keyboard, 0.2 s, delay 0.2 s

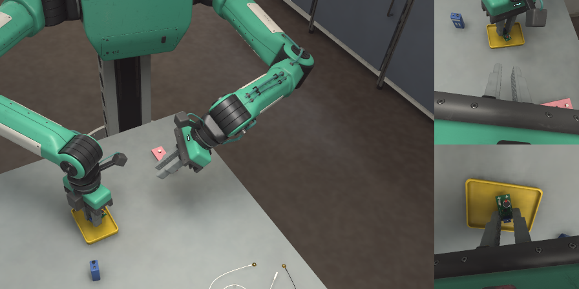R -209 999 708, 4 100 -3, 77 -5 -63, 19. L -51 871 760, -68 71 -17, -23 1 97, 16. Camera 1030, 6 71 70, 100 -9 0

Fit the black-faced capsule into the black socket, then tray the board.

R> f5 x19
